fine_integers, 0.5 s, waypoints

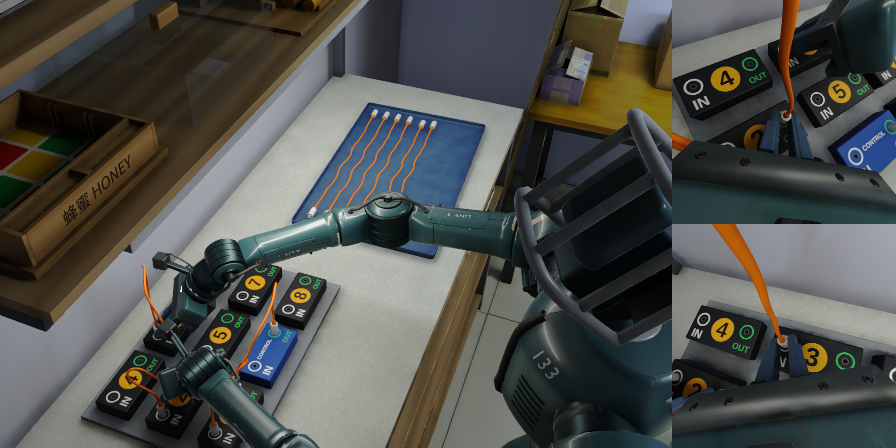R 752 -146 883, 62 15 -77, 25 -97 2, 13. L 673 -52 879, 37 -53 -76, -82 -58 0, 13. Base. Camera 310 669 1882, 10 -75 -65, -99 -14 0
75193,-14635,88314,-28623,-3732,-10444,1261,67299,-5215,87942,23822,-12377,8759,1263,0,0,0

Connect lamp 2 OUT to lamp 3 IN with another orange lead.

75233,-14761,88620,-28638,-3734,-10352,0,67298,-5133,88144,23798,-12360,8740,0,9,-44,-5
